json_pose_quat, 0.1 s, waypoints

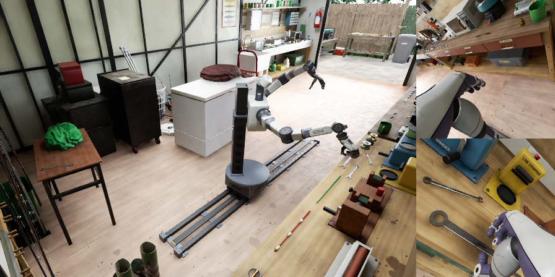R 521 -730 899, 2 -2 -100, 71 -71 3, 18, tips 17 24 107, 17 70 108, 6 43 74, -10 40 66, -21 39 60. L 569 58 1128, 0 0 -100, -100 0 0, 96, tips 15 12 123, 21 -106 124, 4 -106 125, -13 -107 122, -28 -104 102. Base. Camera -397 -2081 1792, 0 88 -48, 100 0 -1
{"right": {"position": [0.521, -0.730, 0.899], "rotation": [0.015, 0.923, 0.384, 0.007], "gripper": 0.018, "thumb": [0.017, 0.024, 0.107], "index": [0.017, 0.070, 0.108], "middle": [0.006, 0.043, 0.074], "ring": [-0.010, 0.040, 0.066], "little": [-0.021, 0.039, 0.060]}, "left": {"position": [0.569, 0.058, 1.128], "rotation": [0.000, 0.708, -0.707, 0.000], "gripper": 0.096, "thumb": [0.015, 0.012, 0.123], "index": [0.021, -0.106, 0.124], "middle": [0.004, -0.106, 0.125], "ring": [-0.013, -0.107, 0.122], "little": [-0.028, -0.104, 0.102]}, "base": [0.000, 0.000, 0.000]}

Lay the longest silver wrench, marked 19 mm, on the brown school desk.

{"right": {"position": [0.522, -0.730, 0.899], "rotation": [0.018, 0.920, 0.391, 0.008], "index": [0.017, 0.071, 0.108], "middle": [0.006, 0.044, 0.074], "ring": [-0.010, 0.040, 0.067], "little": [-0.021, 0.039, 0.059]}}
